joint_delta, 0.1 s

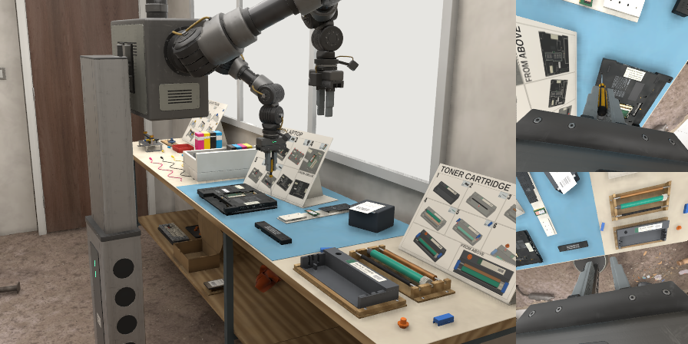R joints 128 40 -123 123 -69 20 -12, 450 -291 1241, 0 0 -100, -1 -100 0, 30. L joints 86 19 -123 79 -55 2 -117, 558 204 957, 0 0 -100, -100 -1 0, 14. Torso joints 930. Base. Camera -498 -1609 1457, 47 85 -24, 88 -48 0

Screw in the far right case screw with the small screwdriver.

L469517569493449466775486 B500500500
